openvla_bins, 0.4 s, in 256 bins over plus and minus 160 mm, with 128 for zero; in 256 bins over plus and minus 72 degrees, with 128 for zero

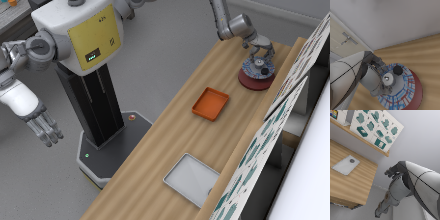R -330 40 879, 7 62 78, 73 51 -46, 104, tips 9 -10 133, 25 112 135, 7 113 135, -11 113 131. L 444 -232 1503, 7 62 78, -99 10 1, 48, tips 13 -18 134, 25 -83 135, 7 -83 135, -11 -83 132. Base. Camera 1187, -7 -62 -78

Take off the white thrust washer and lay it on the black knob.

128 128 128 128 128 128 255 128 128 128 128 128 128 128 128 128 128 128 128 128 131 133 128 128 128 119 128 128 128 128 128 128 128 128 128 128 128 128 128 128 128
